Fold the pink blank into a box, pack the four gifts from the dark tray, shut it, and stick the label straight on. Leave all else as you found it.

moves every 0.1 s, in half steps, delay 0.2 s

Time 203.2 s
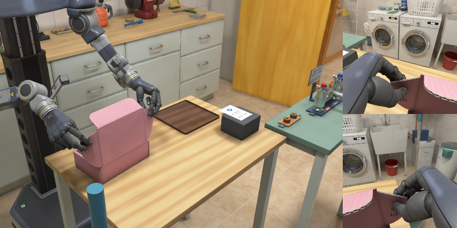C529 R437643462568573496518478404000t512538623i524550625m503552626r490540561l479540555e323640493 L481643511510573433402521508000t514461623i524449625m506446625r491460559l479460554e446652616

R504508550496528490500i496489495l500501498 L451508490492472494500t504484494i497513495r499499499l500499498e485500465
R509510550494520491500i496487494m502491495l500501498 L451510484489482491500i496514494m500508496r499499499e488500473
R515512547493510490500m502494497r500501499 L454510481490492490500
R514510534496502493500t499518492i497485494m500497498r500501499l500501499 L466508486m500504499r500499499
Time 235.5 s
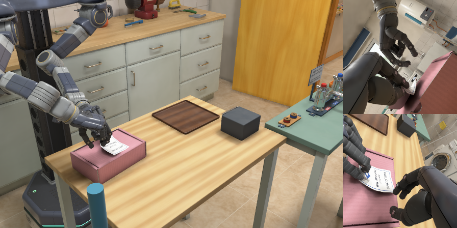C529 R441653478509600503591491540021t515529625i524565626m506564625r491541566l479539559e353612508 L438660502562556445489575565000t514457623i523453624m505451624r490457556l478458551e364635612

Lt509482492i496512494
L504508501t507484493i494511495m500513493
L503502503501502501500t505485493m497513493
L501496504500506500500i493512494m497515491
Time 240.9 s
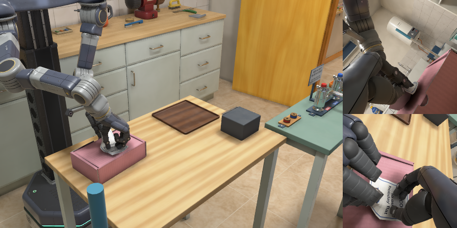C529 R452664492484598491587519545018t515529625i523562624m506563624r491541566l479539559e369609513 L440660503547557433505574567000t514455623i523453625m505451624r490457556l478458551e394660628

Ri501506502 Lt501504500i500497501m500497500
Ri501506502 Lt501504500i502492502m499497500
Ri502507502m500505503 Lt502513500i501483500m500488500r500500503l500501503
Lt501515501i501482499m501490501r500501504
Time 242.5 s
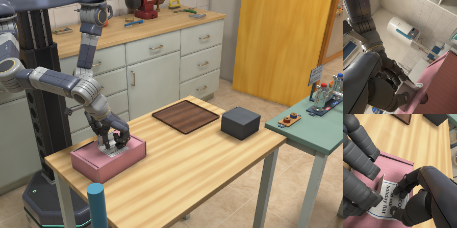C529 R451664492484598491587519545022t514529624i524565626m506565626r491541566l479539559e369609513 L438659505547557433505574567019t515471625i524436625m507437625r490459566l478461559e393660630

L490494524
L495482538
Rm500505502 L505474554
Ri501504502 L519466562500496503500
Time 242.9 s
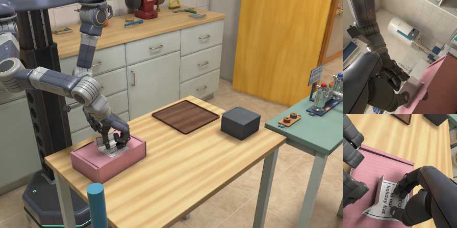C529 R452664492484598491587519545022t514528624i523566625m506565625r491541566l479539559e369609513 L436658510547557433505574567018t515470624i524436625m507437625r490459566l478461559e391661634

Ri501503502 L532464564501492507500
L552468553504482516500
Rm501504501 L570476543508474523500
L579478538508470526500
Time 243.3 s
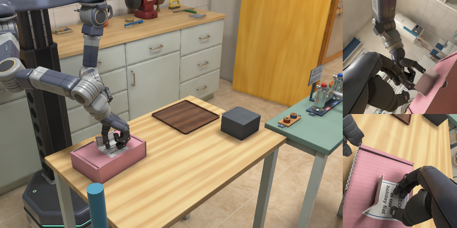C529 R452664492484598491587519545022t514528624i524565626m506565626r491541566l479539559e369609513 L441650524547560435499574567018t515470624i524436625m507437625r490459566l478461559e397664645

L580478536508468526500
L579478535507468527500
L575482533507470524500
Ri501503501m500503501 L545488520504482516500
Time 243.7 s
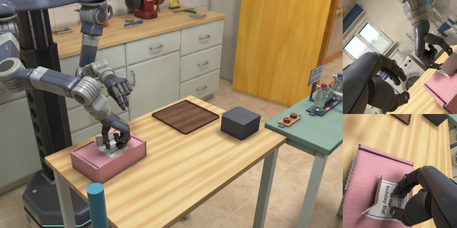C529 R452664492484598491587518545022t514528624i524565626m507566626r491541566l479539559e369609513 L458646533547573450469567568018t515470624i524436625m507437625r490459566l478461559e394663638

L515496507501494504500
Rm500502501
hold
Ri500503500
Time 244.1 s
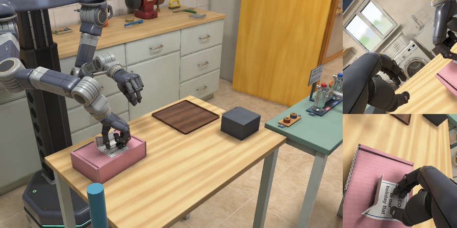C529 R452664492484598491587518545022t514528624i524565626m507566625r491541566l479539559e369609513 L467644537545578457455562565018t515470624i524436625m507437625r490459566l478461559e392660629

hold
Rm500502501 L499500499
L500502497
Rm500502502
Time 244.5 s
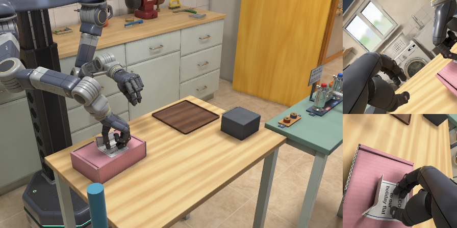C529 R452664492484598491587518545022t514528624i524565625m506565625r491541566l479539559e369609513 L466644537546578457456562565018t515470624i524436625m507437625r490459566l478461559e392660629

hold
Rm500501502
hold
Ri500503502 L479506490497498500500t500495500i500503500m500505500
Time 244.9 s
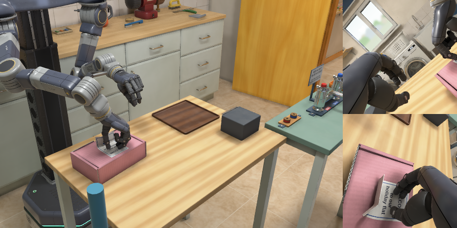C529 R452664492484598491587518545021t514528624i524565625m506565625r491541566l479539559e369609513 L467645536546578457456562565018t515470624i524436625m507437625r490459566l478461559e392660629

L441518471494494503500
L416526457490490504500t500495500i500503500m500505500
Ri501504501 L409528452489488503500t500497500i500504500
L410530451490490501500t500498500
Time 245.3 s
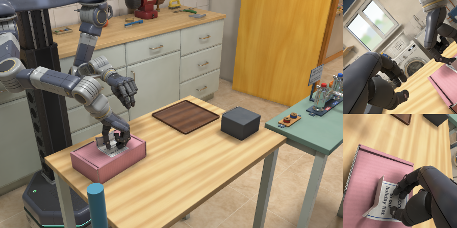C529 R452664492484598491587518545021t514528624i523564626m506564626r491541566l479539559e369609513 L458647532546577456453563562011t515466624i524439625m507441625r490459566l478461559e388659630

Ri501504500m500502500 L414532450491490503500t500498499i500499500m500501499
L428530450491492503500t501491497i499502499m499505498r500500499l501500499
L450526449t500498499i500501500m500501500r500501500l501500500
L468528450t500493498i499504499m500503499r500500499l500500499e495482466
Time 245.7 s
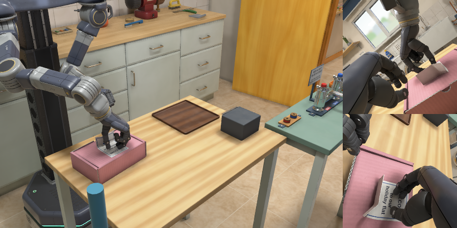C529 R452664492484598491587518545021t514528625i524565625m506565625r491541566l479539559e369609513 L439654521548575454447566553005t515463624i524441625m507443625r490459566l478461559e377655631

L476528450t501488496i499507498m500505498r500500497l500500497e499482462
L485524453499500501500t502485494i499507497m499507496e506486463
L499516465t499508503i501498502m500496502r500500502l500500502
L506508475r500500502l500500502
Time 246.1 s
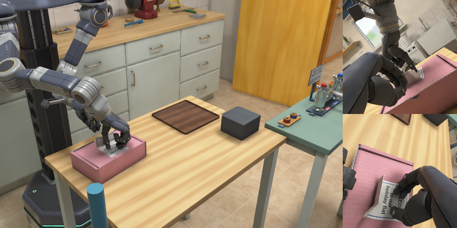C529 R452664492484598491587518545022t514528625i524565625m506565625r491541566l479539559e369609513 L432660509548574454447567552000t516455622i523445624m506447623r490460563l479461557e376651624

L510504482r500500502
L511502486r500500501l500500501
Rm500501501 L511500489
L509500489
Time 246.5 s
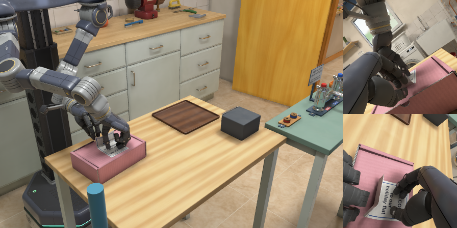C529 R452664492484598491587518545022t514528625i524565625m506565625r491541566l479539559e369609513 L433662503548574453446567551004t515463625i524443626m506443625r490460565l478461559e378649618

L509500489
Ri501503502 L507500490
L509498492
L507498490
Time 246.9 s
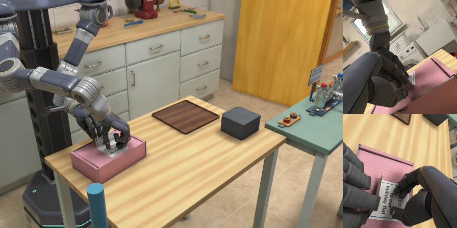C529 R452664492484598491587518545022t514528625i524565625m506565625r491541566l479539559e369609513 L435662501548574453446567551005t515463625i524443626m506443626r490460566l478461560e379648615

L507500490
Ri500503501 L506500494
Ri500503500m501500500
L500498500
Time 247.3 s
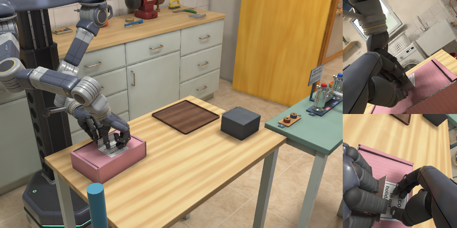C529 R452664492484598491587518545021t514528625i524565626m506565626r491541566l479539559e369609513 L437662498548574453446567551005t515463625i524443626m506443626r490460566l478461560e380647613

hold
hold
hold
Rm499501501
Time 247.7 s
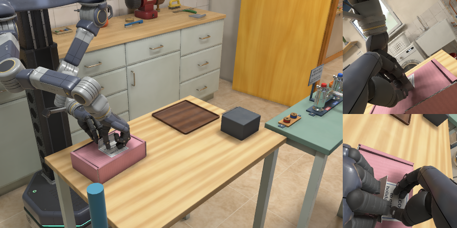C529 R452664492484598491587518545021t514528625i524565625m507565625r491541566l479539559e369609513 L437662498548574453446567551005t515463625i524443626m506443626r490460566l478461560e381647612

L500500503
hold
Rm500501500
hold
Ri501503501
L500500503
L496498507
L490498513
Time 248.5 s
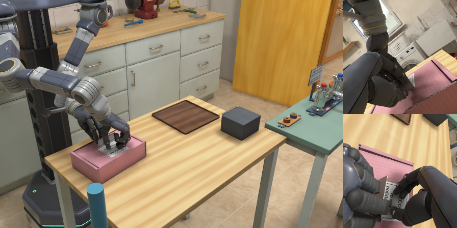C529 R452664492484598491587518545021t514528625i524565625m506565625r491541566l479539559e369609513 L437662498548574453446567551005t515463625i524443626m506443626r490460566l478461560e381647613

L487498515
L487498515e487502513
L486498517
Rm500501501 L486496517
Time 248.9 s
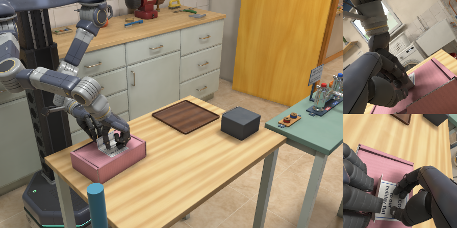C529 R452664492484598491587518545021t514528625i524565625m506565625r491541566l479539559e369609513 L435662500548574453446567551005t515463625i524443626m506443626r490460566l478461560e380648615

L484496521
L483492522
L483490525
Ri501502502 L484492524
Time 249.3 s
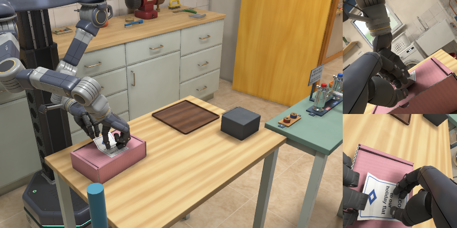C529 R452664492484598492587518545021t514528625i524565625m506565625r491541566l479539559e369609513 L431661504548574453446567551005t515463625i524443626m506443626r490460566l478461560e377649619

L491496514
Ri501502501 L497498506
hold
Rm500500499
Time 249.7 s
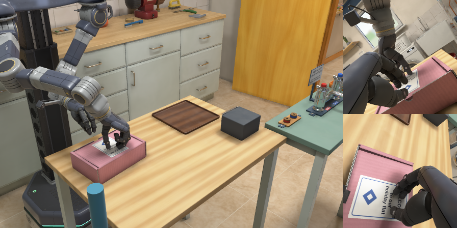C529 R452664492484598491587518545021t514528625i524564626m506565626r491541566l479539559e369609513 L428660508548574453446567551005t515463625i524443626m506443626r490460566l478461560e376651623

R493512501 L504494504t500503500i500497500m500497500
R496504501i500503501 L521476530t500512500i500489500m500489500
R497496503i500503500 L539456557t500519500i500481500m500481500e487506530
R500486503 L556452566506502500500t500525500i500477500m500476500
R501480504500502500500 L569460561508506500500t500526500i500474500m500474500
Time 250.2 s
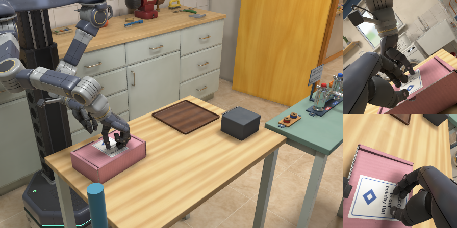C529 R452664492483598492587519545022t514528625i524565626m506565625r491541566l479539559e369609513 L430658511548574453446567551013t515467625i524439626m506439625r490460566l478461560e375651625

R504486501501512493500i500499500 L580468556511506500500t500527499i500474499m500474499
R503496497504524484500i500498500e463512486 L586472553513508502500t501522498i500479498m500478499
R500502494507530482500 L587476549514508503500
R500504494506530483500 L583476547516510502500i500495499m500495500
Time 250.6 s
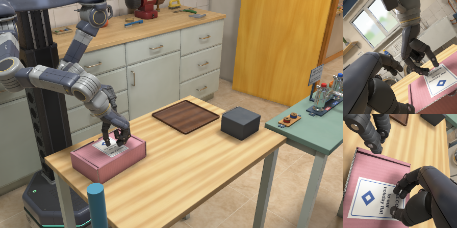C529 R452661492485599492589517542023t514528625i524567626m506565625r491541566l479539559e368608512 L445649524546577456448564557078t515499625i524406626m506406626r490460566l478461560e375653628

R501508496504526484500 L583476547516510502500
R501516499504520487500 L577476545513510502500
R500522500501512493500 L548484529
R499520501 L514494511503502500500
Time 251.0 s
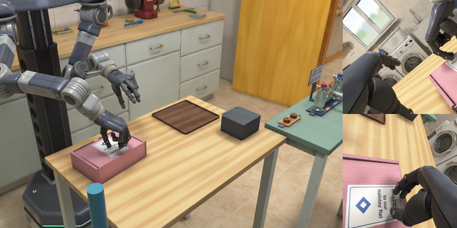C529 R453662490496600499598504522022t514528624i524565626m506565625r491541566l479539559e358614510 L464644535542583463451555567096t515512623i524394624m506394625r490460566l478461560e386655622

R499504501
R496494501i500501500
R499482501
R497474503500496500500
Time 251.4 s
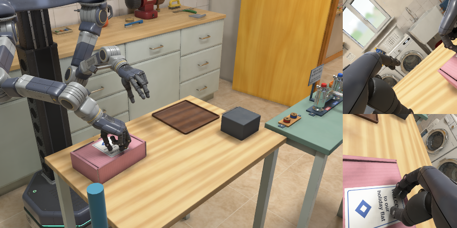C529 R454665490500600500599500516021t514528624i524564626m506565625r491541566l479539559e356616510 L470642538541584464452553570096t516512623i524394624m506394625r490460566l478461560e390654619

R489482514500486500500
R480494522500474500500
R476500527500468500500
R476502524500468500500
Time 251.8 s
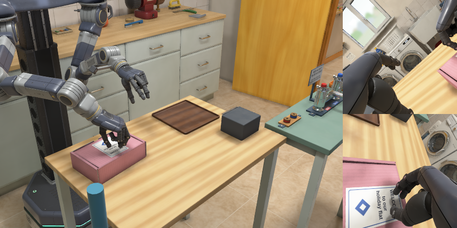C529 R452661491500600500598500521021t514528625i524565625m506565625r491541566l479539559e355615509 L470642538541584464452553570096t516512623i524394624m506394625r490460566l478461560e389655619

R480510520500474500500e501500499
R487518515500482500500
R493522510
R497520506
